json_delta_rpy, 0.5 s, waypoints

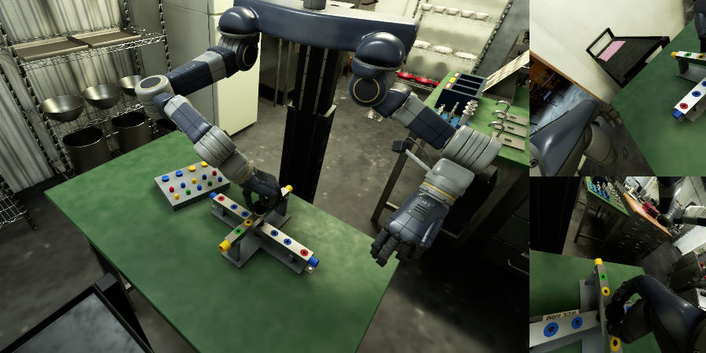R 396 64 976, 0 0 -100, -67 74 -1, 31, tips 15 23 124, 24 69 125, 6 69 125, -10 40 61, -21 39 55. L 442 377 1059, 0 -1 -100, -94 35 -1, 37, tips 15 -21 125, 23 -72 125, 6 -73 125, -10 -40 66, -21 -39 60. Base. Camera 881 301 1527, -69 -33 -64, -48 88 6

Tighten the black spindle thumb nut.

{"right": {"position": {"x": 0.3, "y": 0.3, "z": 0.4}, "rotation": {"roll": 0.1, "pitch": 0.0, "yaw": -49.3}, "grip": 0.17, "thumb": {"thumb_x": 1.3, "thumb_y": 21.2, "thumb_z": -6.0}, "index": {"index_x": -1.0, "index_y": -11.5, "index_z": -3.0}, "middle": {"middle_x": -0.1, "middle_y": -12.0, "middle_z": -4.0}, "ring": {"ring_x": 0.1, "ring_y": 1.1, "ring_z": -4.2}, "little": {"little_x": -0.2, "little_y": 0.5, "little_z": -3.3}}, "left": {"position": {"x": 0.3, "y": 0.3, "z": -0.3}, "rotation": {"roll": 0.1, "pitch": 0.0, "yaw": 0.0}, "thumb": {"thumb_x": 0.0, "thumb_y": 0.5, "thumb_z": 0.0}, "index": {"index_x": 0.0, "index_y": -0.1, "index_z": 0.0}, "middle": {"middle_x": 0.0, "middle_y": -0.1, "middle_z": 0.0}, "ring": {"ring_x": -0.1, "ring_y": 0.1, "ring_z": -0.4}, "little": {"little_x": 0.3, "little_y": 0.1, "little_z": 0.0}}, "base": {"forward": -0.1, "left": 0.0, "turn_left": 0.0}}
